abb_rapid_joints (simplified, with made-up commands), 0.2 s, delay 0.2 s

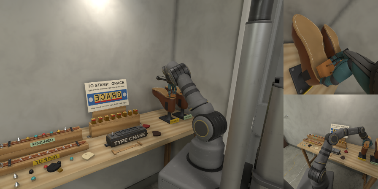R joints 17 43 -41 65 1 52 44, 452 -429 207, 0 0 -100, 4 -100 0, 54, tips 12 7 105, 18 76 105, 3 72 105. Torso joints 495. Base. Camera -108 665 527, 58 -77 -26, -79 -61 2
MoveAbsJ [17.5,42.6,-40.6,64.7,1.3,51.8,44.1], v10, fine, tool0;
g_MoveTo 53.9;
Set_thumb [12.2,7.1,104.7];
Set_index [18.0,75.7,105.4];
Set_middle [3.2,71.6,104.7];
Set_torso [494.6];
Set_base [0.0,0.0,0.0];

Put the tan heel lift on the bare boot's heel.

MoveAbsJ [17.2,42.6,-40.6,65.5,1.2,51.1,44.4], v20, fine, tool0;
g_MoveTo 39.7;
Set_thumb [12.2,12.1,104.7];
Set_index [18.0,71.7,105.4];
Set_middle [3.2,69.6,104.7];
Set_base [-0.2,-0.1,0.0];
